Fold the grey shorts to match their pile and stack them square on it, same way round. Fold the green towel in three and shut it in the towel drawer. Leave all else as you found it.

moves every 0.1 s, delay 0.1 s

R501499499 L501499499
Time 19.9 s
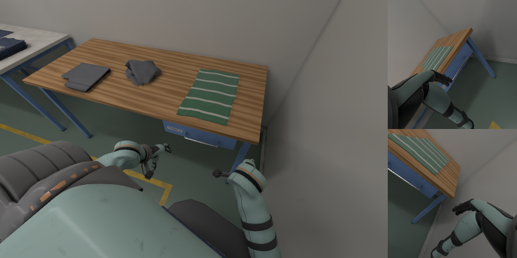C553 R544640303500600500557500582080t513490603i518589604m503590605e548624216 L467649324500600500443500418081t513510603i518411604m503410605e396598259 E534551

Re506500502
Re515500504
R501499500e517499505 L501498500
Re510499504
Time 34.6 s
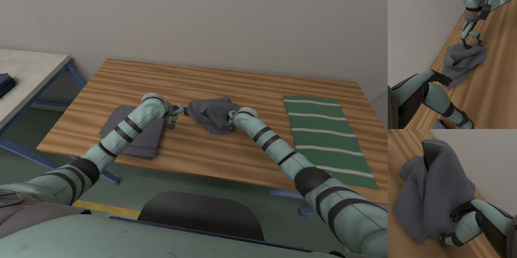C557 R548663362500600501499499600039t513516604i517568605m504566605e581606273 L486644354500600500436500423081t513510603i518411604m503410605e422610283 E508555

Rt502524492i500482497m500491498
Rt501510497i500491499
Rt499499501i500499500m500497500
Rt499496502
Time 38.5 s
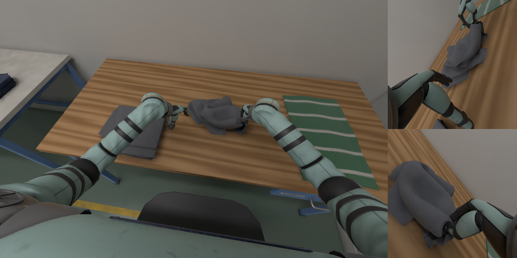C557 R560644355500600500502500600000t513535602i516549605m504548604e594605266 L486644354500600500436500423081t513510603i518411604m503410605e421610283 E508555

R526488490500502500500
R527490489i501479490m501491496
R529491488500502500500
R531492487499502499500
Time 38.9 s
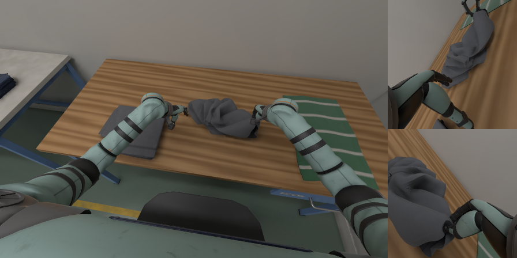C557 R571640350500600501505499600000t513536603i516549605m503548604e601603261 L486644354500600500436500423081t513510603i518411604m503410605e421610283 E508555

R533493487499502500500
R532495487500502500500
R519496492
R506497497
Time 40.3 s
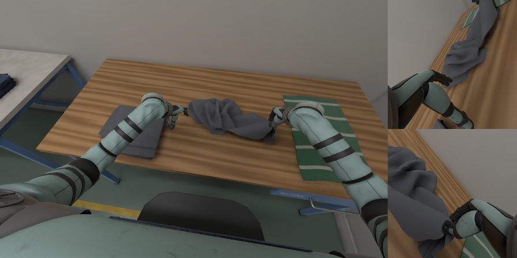C557 R586638345500600500508500600000t513536603i516549605m503548605e611600253 L486644354500600500436500423081t513510603i518411604m503410605e421610283 E508555

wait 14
L504499504500493500500t500498500i500501500m500501500
L508499510500487500500t500491503i500505502m500503501
L509499511500485500500t500496501i500503501m500504500
L510499510500485500500i500503501m500502500
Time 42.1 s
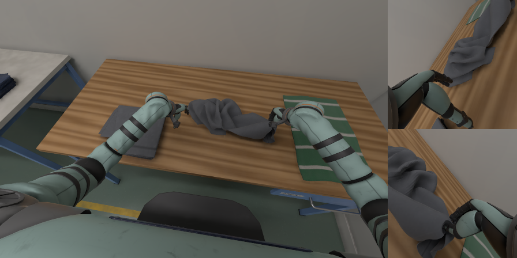C557 R586638345500600500508500600000t513536603i516549605m503548605e611600253 L488644357500600500447500415080t513506604i518414605m503412606e425611284 E508555

L510499510501485500500t500498500m500499499
L509500510501485500500t500491501i500506501m500501500
L509500509501485500500t500499500i500503500m500504500
L508500508500485500500t500492501i500504501e518498506
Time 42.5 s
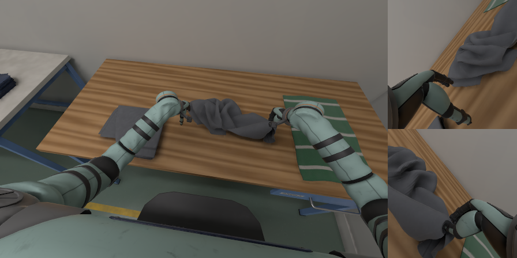C557 R585638345500600500508500600000t513536603i516549605m503548605e610600253 L492645362500600500468500405072t513501605i518418606m504414605e435612285 E508555

L508501508500485500500t500502499i500498499m500502500e513494511
L508501508501485501500t500499499i500502499m500505500e512492512
L509501508501486500500i500501499e513492512
L508501507500486500500t500499500i500503500m500505500e513491513
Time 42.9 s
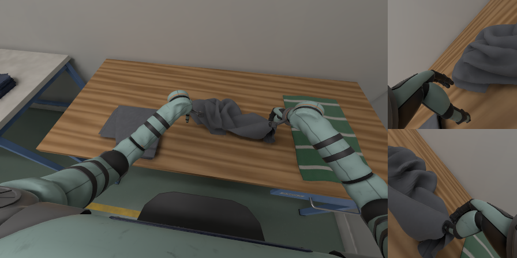C557 R585638345500600500508500600000t513536603i516549605m503548605e610600253 L496646366500600500491500400068t513500605i518420606m504419605e441610289 E508555

L508503507500486500500t500493500i500503500m500502500e513490513
R499498499 L508504507501487500500t500485500i500509501m500504500e514489512
L508506507501488500500t500498500i500503500m500503500e517491510
L508507507500488500500t500493500i500505500m500505500
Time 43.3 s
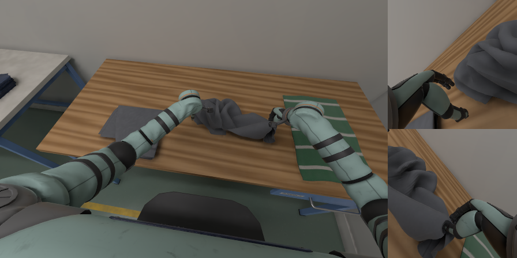C557 R585638345500600500508500600000t513536603i516549605m503548605e610600253 L500648369500600500509500400058t513494605i518424606m504422605e447606294 E508555

L508508506500488500500t500505500i500500499m500502500
L508509505500488500500t500502500m500502500
Rt503525486 L506510504500488500500i500500499m500502500
L504509502501489500500i500501500
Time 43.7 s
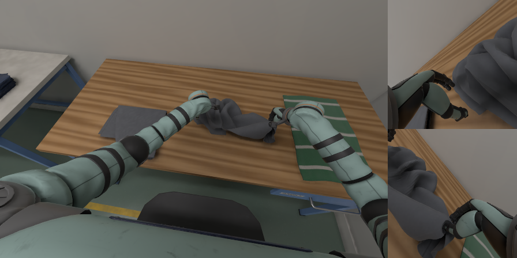C557 R585638345500600500508500600000t513536603i516549605m503548605e610600252 L504653373500600499530499405054t513493605i518427605m504426605e457602297 E508555

L502509500501493500500
L501509500
L501508500
L501508500
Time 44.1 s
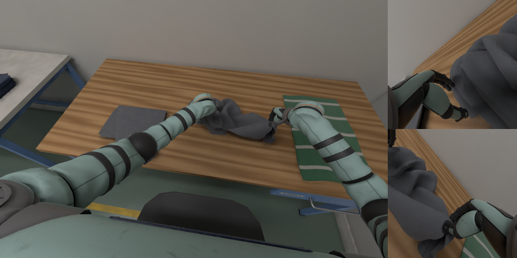C557 R585638345500600500508500600000t513536603i516549605m503548605e610600252 L505657373499600500539500408053t513493605i518428605m504428605e464599298 E508555

L501509499
L500509499
L500509499e504493505
L499509499e504492506
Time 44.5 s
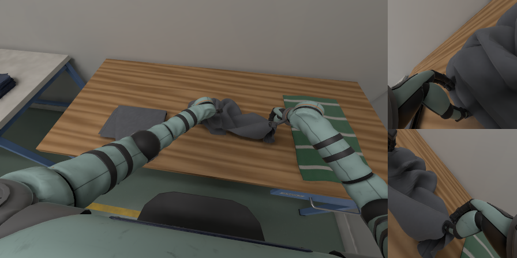C557 R585638345500600500508500600000t513536603i516549605m503548605e610600252 L506662374499600500538500408053t513493605i518428605m504428605e466597298 E508555

L498505499e503495503
Le502498501
Li500499500
hold
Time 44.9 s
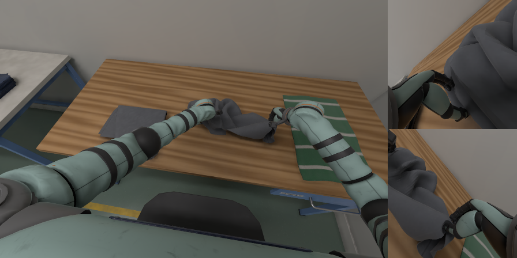C557 R585638345500600500508500600000t513536603i516549605m503548605e610600253 L506664374499600501538501408053t513493605i518428605m504428605e467596300 E508555

Lt500498500i500502500m500502500
Lt500494500i500505500
Lt501481498i500513499m500507499
L498500498t502470493i500521497m500511498
Lt502472493i500521497m500512498
Lt501486496m500510499
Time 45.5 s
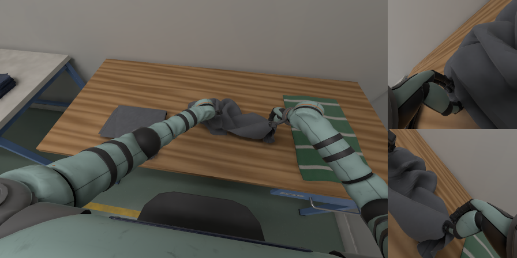C557 R585638345500600500508500600000t513536603i516549605m503548605e610600253 L506664374499600501538501408021t514472602i518441604m504437604e467596300 E508555

Lt500498500i500506499
Lt499506503i500498501m500501501
L498499498t499514504i500491502m500495501
Lt499519504i500487503m500492502
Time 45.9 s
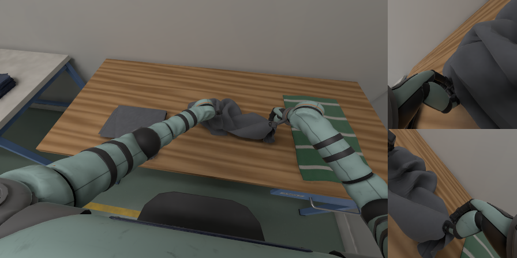C557 R585638345500600500508500600000t513536603i516549605m503548605e610600253 L506665374499600500538500408010t514468601i518448603m504443604e467596300 E508555

Lt499517502i500487502m500493501
Lt499510501i500488502
Li500489501
Li500491501
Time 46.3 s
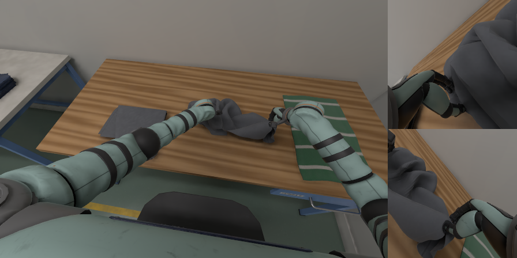C557 R585638345500600500508500600000t513536603i516549605m503548605e610600253 L506664374499600500538500408035t513485604i518439605m504435605e466596300 E508555

Li500492500
hold
Lt500498500i501500500m500503500
Lt501492499i500505500
L498499499t502480495i500513498m500506498
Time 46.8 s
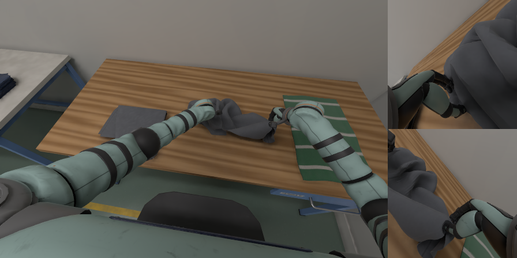C557 R585638345500600500508500600000t513536603i516549605m503548605e610600253 L506665374499600500538500408039t512486605i517433605m504435605e466596300 E508555

Lt503470490i500520495m500510497
Lt499505501i500501500m499500500
Lt499512504i500496502m500499502
Lt498519505i500491503
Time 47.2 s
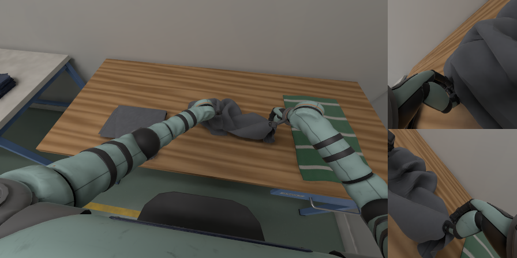C557 R585638345500600500508500600000t513536603i516549605m503548605e610600252 L506665373499600500538500408007t514465600i518448603m504442603e466596299 E508555

Lt499508501i500494501
Lt500502500i500495501
L498499499t500497500i500500501m500503500
Lt501492499i500504500m500503499
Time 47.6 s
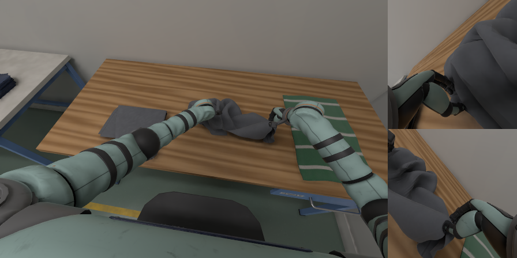C557 R585638345500600500508500600000t513536603i516549605m503548605e610600253 L506665374499600500538500408030t512482604i517440605m504439606e466596300 E508555

L498499499t501484496i500509498m500506498
Lt502478493i500514495m500508497
Lt503475490i500517494m500510497
Lt502482493
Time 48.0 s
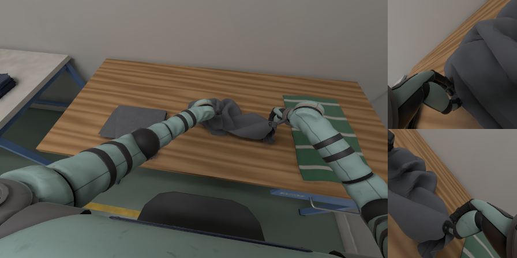C557 R585638345500600500508500600000t513536603i516549605m503548605e610600252 L505665373499600500538500408009t514468602i517448604m504445604e466596299 E508555

Lt502484493i499512496m500508498
Lt502483492i499513495m500508498
L498499499t502481490i499515494m500508497
Lm500508497
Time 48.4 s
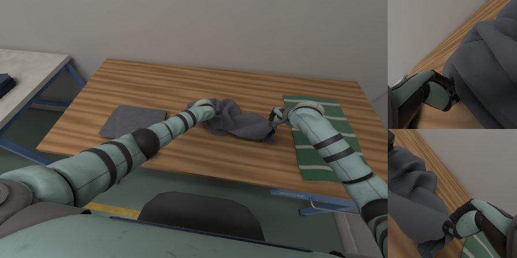C557 R585638345500600500508500600000t513536603i516549605m503548605e610600253 L505664374499600500538500408000t514463601i518451604m504449604e466596300 E508555

Lt502480489i498516493m500508497
L498499498t502479489
Lm501508497
Lt503479489i494512495m501508497
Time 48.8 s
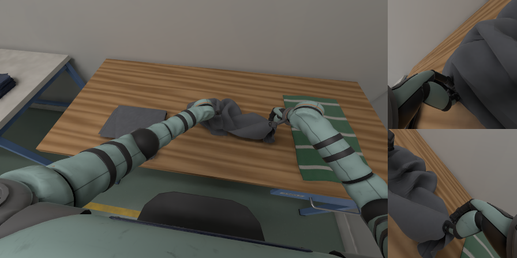C557 R585638345500600500508500600000t513536603i516549605m503548605e610600253 L505664373499600500538500408000t513463601i523455603m503451603e465597299 E508555

hold
Lt504480489m500509497
L498500499t505479489i496515493
Lm501510496
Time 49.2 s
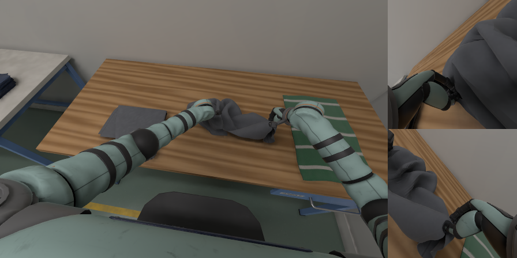C557 R585638345500600500508500600000t513536603i516549605m503548605e610600253 L505664373499600500538500408000t510461601i519455604m503451604e465597299 E508555

hold
Lt506478488i497515492m501510496
L497497498500501500500
L495494498500504500500i497516492m500511496
R499497499 L493491497500505499500m500511495
